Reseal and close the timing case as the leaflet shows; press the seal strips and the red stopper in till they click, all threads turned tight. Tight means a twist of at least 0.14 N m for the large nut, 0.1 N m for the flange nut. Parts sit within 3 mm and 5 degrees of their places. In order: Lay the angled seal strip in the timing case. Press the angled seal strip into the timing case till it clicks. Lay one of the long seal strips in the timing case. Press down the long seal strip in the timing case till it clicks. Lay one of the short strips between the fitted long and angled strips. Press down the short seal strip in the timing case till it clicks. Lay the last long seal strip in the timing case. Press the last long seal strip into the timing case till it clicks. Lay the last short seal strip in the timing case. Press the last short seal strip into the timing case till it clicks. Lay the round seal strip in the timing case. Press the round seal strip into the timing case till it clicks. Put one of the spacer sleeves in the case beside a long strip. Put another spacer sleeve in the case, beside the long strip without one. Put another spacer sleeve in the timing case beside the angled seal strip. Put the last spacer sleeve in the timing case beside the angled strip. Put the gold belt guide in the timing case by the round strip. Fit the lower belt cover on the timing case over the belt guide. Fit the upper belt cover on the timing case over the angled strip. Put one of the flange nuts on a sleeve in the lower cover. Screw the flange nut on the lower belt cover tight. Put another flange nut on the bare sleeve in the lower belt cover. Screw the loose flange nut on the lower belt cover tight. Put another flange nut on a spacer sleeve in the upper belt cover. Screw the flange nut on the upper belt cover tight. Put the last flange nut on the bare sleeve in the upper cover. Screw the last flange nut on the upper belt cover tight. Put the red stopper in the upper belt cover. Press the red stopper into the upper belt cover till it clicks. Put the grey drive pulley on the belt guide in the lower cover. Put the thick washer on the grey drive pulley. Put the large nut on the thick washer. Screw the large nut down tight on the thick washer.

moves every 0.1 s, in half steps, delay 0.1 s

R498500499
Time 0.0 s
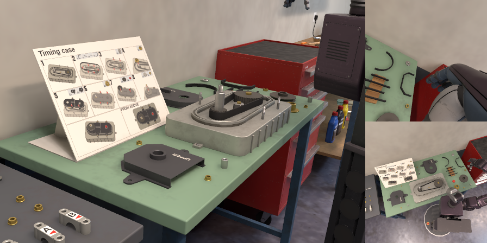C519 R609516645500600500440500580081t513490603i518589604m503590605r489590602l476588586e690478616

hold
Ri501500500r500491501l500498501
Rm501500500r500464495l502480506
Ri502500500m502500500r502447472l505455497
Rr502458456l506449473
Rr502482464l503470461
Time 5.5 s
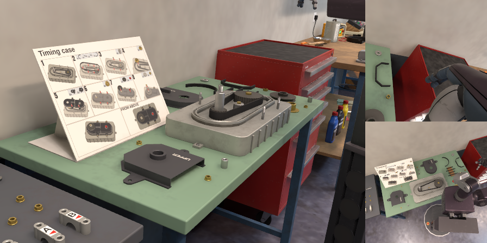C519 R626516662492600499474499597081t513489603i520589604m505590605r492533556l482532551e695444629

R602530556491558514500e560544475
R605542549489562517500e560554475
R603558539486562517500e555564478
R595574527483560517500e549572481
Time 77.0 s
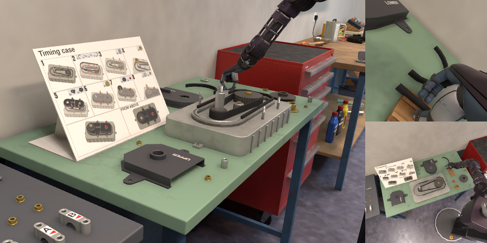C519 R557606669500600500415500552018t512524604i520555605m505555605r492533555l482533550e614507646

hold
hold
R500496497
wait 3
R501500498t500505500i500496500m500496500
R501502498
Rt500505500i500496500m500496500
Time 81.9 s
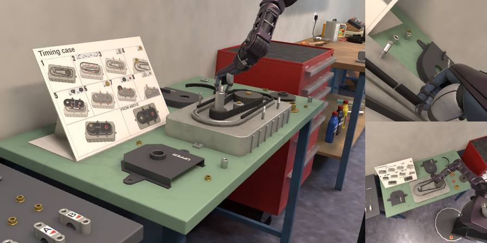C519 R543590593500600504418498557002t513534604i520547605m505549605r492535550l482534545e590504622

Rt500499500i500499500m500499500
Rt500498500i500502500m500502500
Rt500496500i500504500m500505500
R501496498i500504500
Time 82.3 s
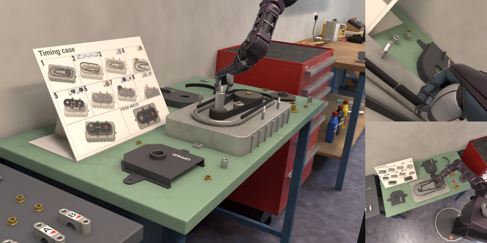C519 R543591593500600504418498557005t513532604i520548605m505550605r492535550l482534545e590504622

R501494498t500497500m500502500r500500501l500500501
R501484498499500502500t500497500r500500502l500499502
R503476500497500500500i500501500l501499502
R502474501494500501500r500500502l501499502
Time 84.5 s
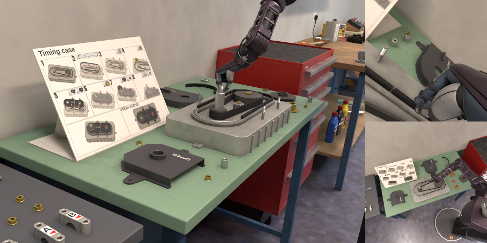C519 R543588594499600500418499557000t513534605i520542606m505542605r492533556l482532550e591502625

R504516498r500500498l500501498
R505520497r500500498
R505524497t501510497i499496498m499497499r500500498l500500498
R500500497500500500500t502515494i498494497m499495498r500500498l500500498
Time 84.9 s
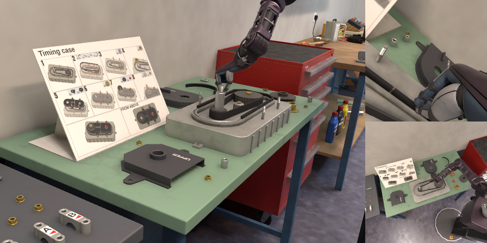C519 R543589594499600501418499557000t512534604i520541605m505540603r492533554l482533548e591502624

R501498498r500500498
Rr500500498l501501498
Rr500500498
Rt501507498m500497500r500501498l500501498
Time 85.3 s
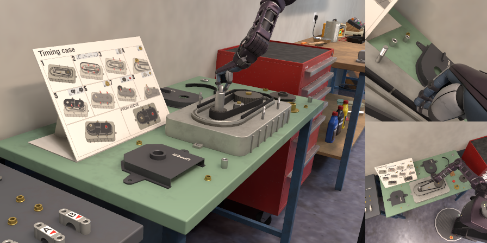C519 R542589594499600501418499557000t513536604i520540605m505540603r492533551l482534546e591502624

Rt501505499i499496499m500498500l500500499
R501498498t501506498m500499500r500501500
R502484501500506500500t500504499i499499500m500502500r500500501l500500501
R502466507500512500500t500497500i500506501m500508501r500500502l500500501
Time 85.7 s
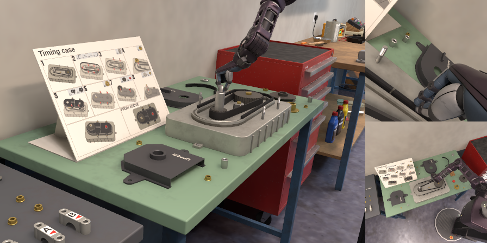C519 R542589594499600501418499557000t513535604i520540605m505539604r492534549l482534544e591502624

R504454524500522500500t500492500i500511500m500511500r500499505l500499505
R505454541500530500500i501513501m500510501l500500503
R508460556500536500500i500509500l500500503
R508468562500536500500i500503499e512480526
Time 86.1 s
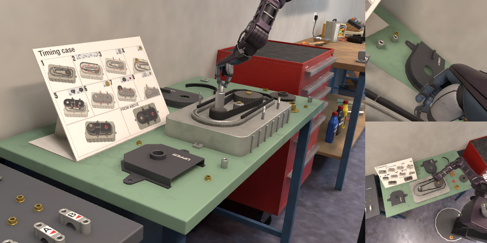C519 R543582598499600501425499566008t513529604i520549606m505550605r492533554l482533548e592499628

R509482565500536500500r500500501l500499502e514484524
R507494563500534500500e512488520
R506510549500530500500e508504509
R504520532501524498500
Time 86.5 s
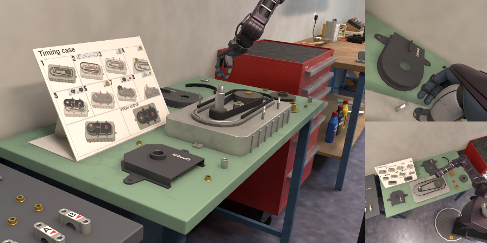C519 R544578610499600500442499582013t513527604i520552605m505552605r492533555l482533550e594496632

R504518514
hold
hold
hold
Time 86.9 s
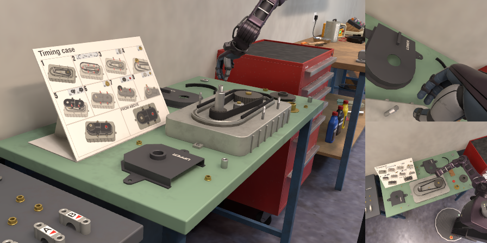C519 R544581614500600501451499587013t513527604i520552605m505552605r492533555l482533550e595497632

hold
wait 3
R503500500 B502500498
B509500491
B519499481
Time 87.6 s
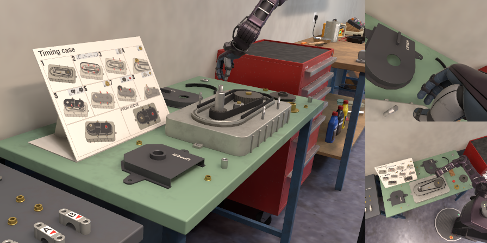C519 R544581615500600501452499587013t513527604i520552605m505552605r492533555l482533550e595497632

B530498469
B540497459
B549496450
B556496444
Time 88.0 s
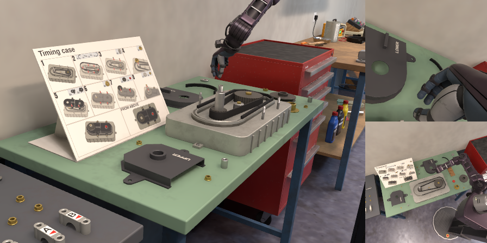C519 R538581625500600501460499592013t513527604i520552605m505552605r492533555l482533550e591498637

B561495439
B563495436
B564494434
B563494435
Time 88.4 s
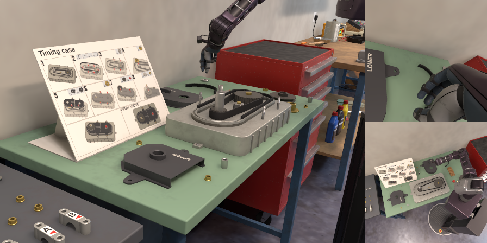C519 R528581646500600501477499597013t513527604i520552605m505552605r492533555l482533550e583498648

R501498498 B561494438
B556495443
B549496450
B541497458
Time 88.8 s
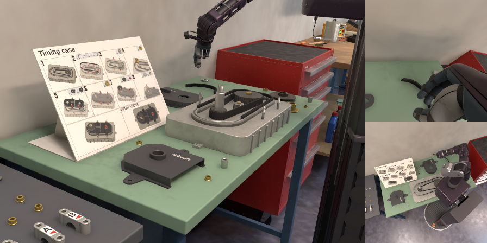C519 R522582668501600501493499600013t513527604i520552605m505552605r492533555l482533550e577497661

B532498467
B521499478
B510500490
hold
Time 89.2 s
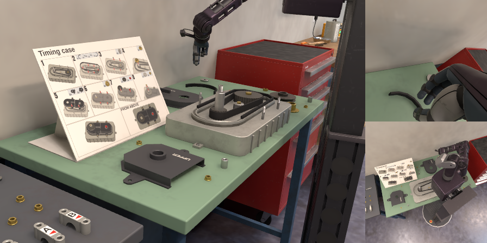C519 R521581679501600501502499600013t513527604i520552605m505552605r492533555l482533550e574497668

hold
hold
hold
hold
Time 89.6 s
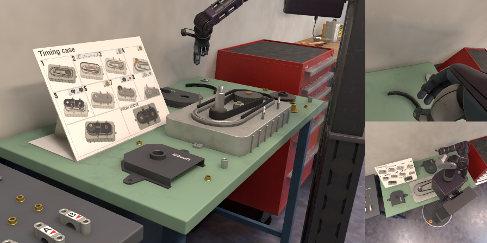C519 R522581678500600501502499600013t513527604i520552605m505552605r492533555l482533550e574497669

hold
hold
hold
R512508507500508500500t500496501i500504501m500503500
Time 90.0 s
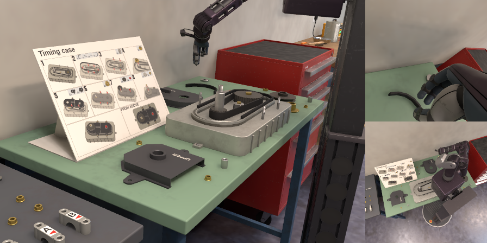C519 R521581679500600501502499600013t513527604i520552605m505552605r492533555l482533550e574498668

R522520518500518500500
R533534530500528500500t500497500
R536544535500532500500i500501500
R539552538500534500500
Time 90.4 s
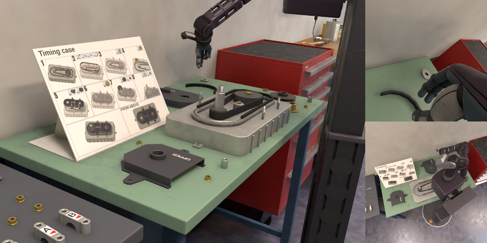C519 R526586683501600501514499599020t513523605i520555606m505555605r492533555l482533550e574499668

R537554536499534502500
R536556532499534502500
R533552530502532501500
R528546523502528501500
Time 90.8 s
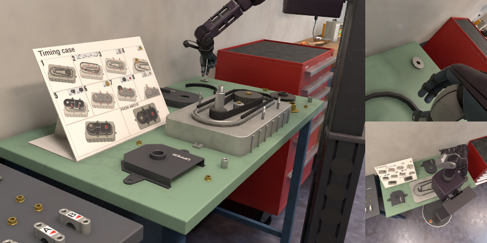C519 R532596690500600500536500593020t513523604i520556606m505555605r492533555l482533550e574506666

R520534517500522500500
R511520506500512500500
hold
hold
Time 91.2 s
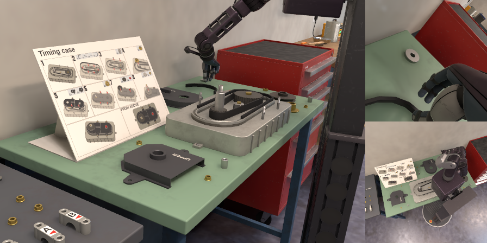C519 R535602693500600500547500588020t513523604i520556606m505555605r492533555l482533550e572511663

R500498497
hold
R498506499
R500520500
R500530500
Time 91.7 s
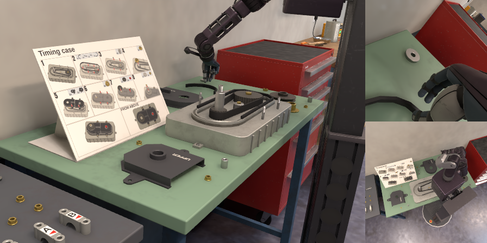C519 R535603693500600500547500588020t513523604i520556606m505555605r492533555l482533550e572512662

R500528500
R500518497
R500508497
hold
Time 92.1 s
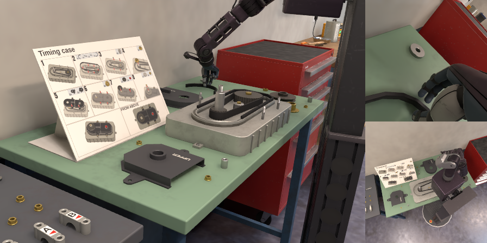C519 R535608693500600500547500588020t513523604i520556606m505555605r492533555l482533550e570516659

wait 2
Rt500505500i500494500m500495500
R501500498
Rt500505500i500494500m500494500
Rt500505500i500494500m500494500
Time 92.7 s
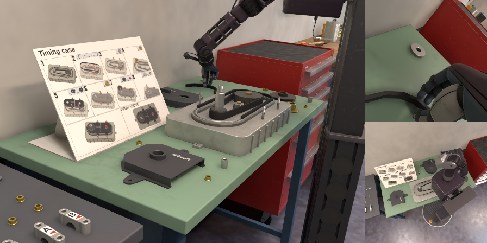C519 R535608693500600500547500588013t513526605i520551606m505552606r492533555l482533550e570516659

Rt500504500i500494500m500494500
Rt500504500i500493500m500494500
Rt500501499i499496499m500499499
Rt501507497i499497498m500498498r500501499l501500499
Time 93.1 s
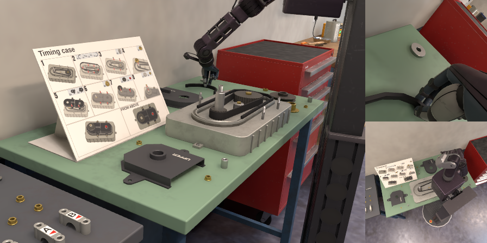C519 R535609693500600500547500588003t513530605i521545606m505545606r492533555l482533550e570516659

Rt501514495i498495498m500496497r500500498l501500498
R498488496500494500500t502516494i498494497m500494496r500500497e498486509
R495470491500486500500m499493497l500500498
R489454485500474500500i498493497r500500498l500500498
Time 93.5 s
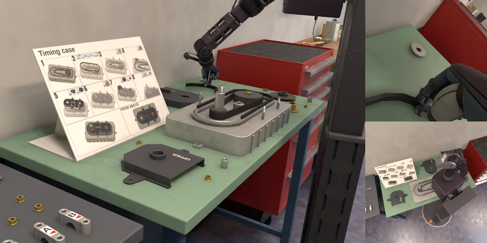C519 R535608693500600500546500589000t513532604i520545606m506545605r492534553l483533549e570516659

R484448479500464500500r500500498
R478450476500458500500r500500498l501500498
R476450475500458500500
R475452474500458500500t501513495i499492497r500500498l500500498
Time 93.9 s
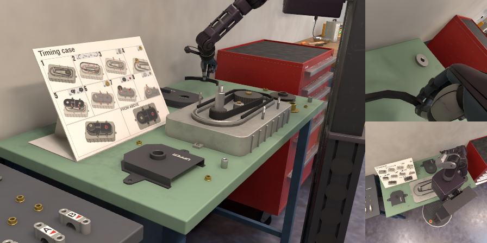C519 R532600690500600500527500596000t513532604i520545605m505545605r492533551l483533546e574508665

R475452474500456500500
R476452472500456500500
R476452472500456500500r499501499l500501499
R475452471500456500500e514466514
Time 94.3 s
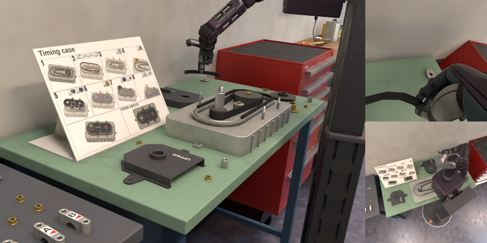C519 R527591686500600500499500600000t513532604i521545605m505545605r492533549l482533545e578501669

R473454473500456500500
R473454473500456500500
R473454473500456500500m500493496r500501499l500501499
R476458472500460500500
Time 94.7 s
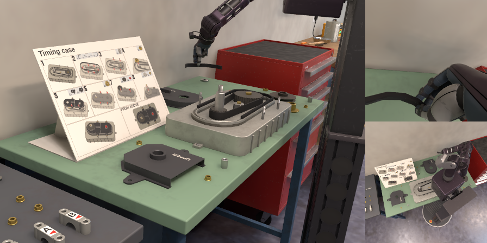C519 R522582681500600501471500596000t513532604i521544605m505545605r491534548l482534544e581496671

R478466474499464502500
R483476480499474502500
hold
R497496495500496500500
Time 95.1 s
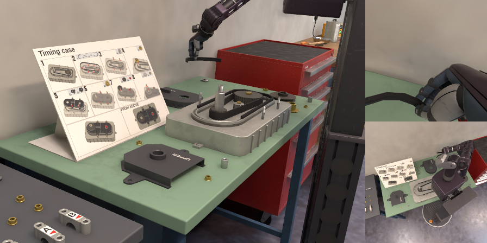C519 R518576676500600500449500586000t513532604i521544605m505545605r492535547l482535543e583492673

hold
hold
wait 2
B497504500
B492511500
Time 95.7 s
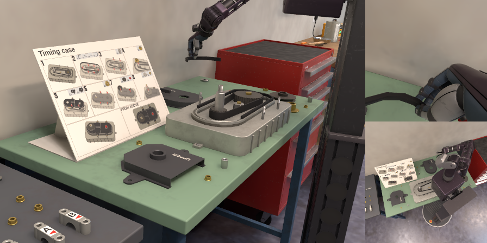C519 R518575676500600500448500585000t513532604i521544605m505545605r492535547l482535543e583492673

B486519500
B481527500
B476535500
B471542500
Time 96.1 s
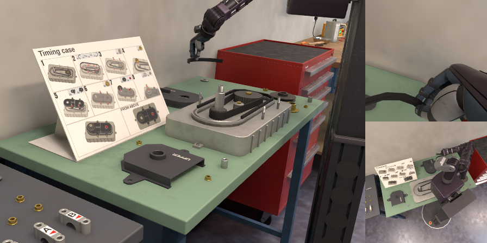C519 R520576668500600500448500585000t513532604i521544605m505545605r492535547l482535543e586492665

B467547500
B463552500
B461555500
B458559500
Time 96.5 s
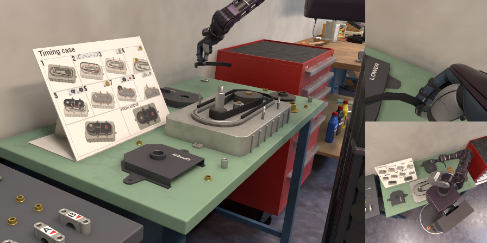C519 R527575647500600500448500585000t513532604i521544605m505545605r492535547l482535543e593492643

B458560500
B458560500
B458560500
B459558500
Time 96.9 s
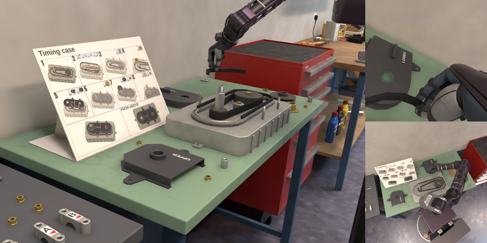C519 R537575618500600500448500585000t513532604i521544605m505545605r492535547l482535543e603492615

B462554500
B465550500
B469545500
B473538500
